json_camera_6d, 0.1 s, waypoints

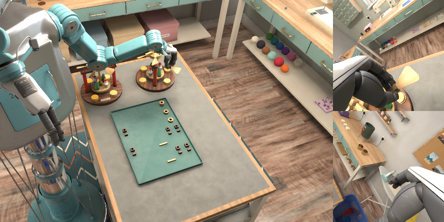R -292 33 766, -4 68 73, 71 54 -46, 96, tips 15 -12 123, 21 106 124, 4 106 125. L 15 -227 1575, -4 69 72, -61 55 -56, 8, tips 16 -35 124, 23 -58 125, 7 -57 125. Base. Camera 1208, 4 -68 -73
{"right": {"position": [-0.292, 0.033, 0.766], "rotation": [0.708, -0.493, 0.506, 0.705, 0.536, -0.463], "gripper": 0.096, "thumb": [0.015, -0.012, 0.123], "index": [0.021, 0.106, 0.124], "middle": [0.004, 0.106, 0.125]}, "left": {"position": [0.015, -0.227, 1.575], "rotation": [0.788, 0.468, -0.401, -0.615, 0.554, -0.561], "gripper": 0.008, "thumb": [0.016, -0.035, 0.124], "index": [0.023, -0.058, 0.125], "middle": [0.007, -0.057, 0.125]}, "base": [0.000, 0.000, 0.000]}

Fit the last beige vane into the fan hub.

{"right": {"position": [-0.292, 0.033, 0.766], "rotation": [0.700, -0.500, 0.510, 0.713, 0.536, -0.453], "gripper": 0.096, "thumb": [0.015, -0.012, 0.123], "index": [0.021, 0.106, 0.124], "middle": [0.004, 0.106, 0.125]}, "left": {"position": [-0.012, -0.318, 1.628], "rotation": [0.858, 0.397, -0.327, -0.513, 0.611, -0.603], "gripper": 0.000, "thumb": [0.016, -0.043, 0.121], "index": [0.023, -0.056, 0.124], "middle": [0.006, -0.053, 0.124]}, "base": [0.000, 0.000, 0.000]}
